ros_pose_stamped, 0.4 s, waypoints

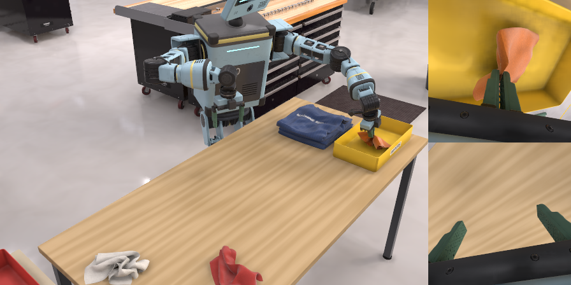R 452 -230 270, -1 0 -100, -3 100 0, 110. L 550 468 93, -16 36 -92, -39 83 39, 4. Base. Camera 1953 -895 1138, -80 32 -51, 38 92 -2
right_pose: {position: {x: 0.4515, y: -0.2300, z: 0.2699}, orientation: {x: 0.013, y: -1.000, z: -0.002, w: 0.006}}
right_gripper: {position: 0.1098}
left_pose: {position: {x: 0.5497, y: 0.4679, z: 0.0934}, orientation: {x: 0.211, y: -0.957, z: -0.195, w: 0.038}}
left_gripper: {position: 0.0038}
base: {forward: 0.0000, left: 0.0000, turn_left: 0.000}

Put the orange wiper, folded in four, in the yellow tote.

right_pose: {position: {x: 0.4511, y: -0.2300, z: 0.2700}, orientation: {x: 0.008, y: -1.000, z: -0.001, w: 0.006}}
left_pose: {position: {x: 0.5676, y: 0.4306, z: 0.0697}, orientation: {x: 0.214, y: -0.966, z: -0.141, w: 0.026}}
left_gripper: {position: 0.0000}
base: {forward: 0.0000, left: 0.0002, turn_left: 0.000}
